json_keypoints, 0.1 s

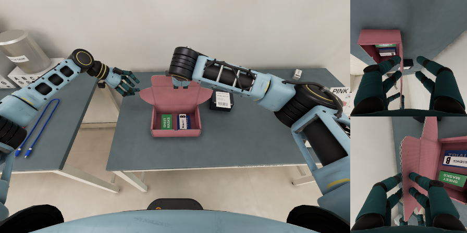R 584 -19 1080, 66 0 -75, -75 -1 -66, 4, tips 18 -12 132, 19 8 132, -19 8 132, -19 -12 132. L 606 191 1008, 22 -63 -75, 98 14 16, 30, tips 19 23 131, 19 -23 131, -19 -23 131, -19 23 131. Base. Head 0 55. Camera 127 2 1461, 57 0 -82, 0 -100 0
{"right": {"points": [504.1, -19.3, 1169.4, 592.6, -19.2, 1087.5, 574.9, -19.5, 1071.8], "thumb": [18.4, -11.6, 132.0], "index": [18.6, 8.2, 131.6], "middle": [-18.6, 8.0, 131.7], "ring": [-18.6, -11.7, 132.0]}, "left": {"points": [580.4, 266.3, 1098.1, 630.7, 194.4, 1012.5, 582.2, 187.3, 1004.4], "thumb": [18.7, 23.2, 130.9], "index": [18.6, -22.7, 131.1], "middle": [-18.6, -22.9, 131.3], "ring": [-18.6, 22.8, 131.0]}, "base": [0.0, 0.0, 0.000], "head": [0.001, 0.960]}

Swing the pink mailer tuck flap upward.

{"right": {"points": [457.4, -20.6, 1131.1, 563.4, -19.0, 1073.8, 552.4, -19.3, 1057.1], "thumb": [18.4, 5.7, 123.9], "index": [18.6, -12.5, 120.1], "middle": [-18.6, -10.6, 121.0], "ring": [-18.6, 10.1, 119.9]}, "left": {"points": [580.0, 266.3, 1098.2, 630.4, 194.6, 1012.5, 581.7, 187.5, 1004.3], "thumb": [18.7, 23.2, 131.7], "index": [18.6, -23.1, 131.2], "middle": [-18.6, -23.3, 131.4], "ring": [-18.6, 23.3, 131.2]}, "head": [0.003, 0.959]}
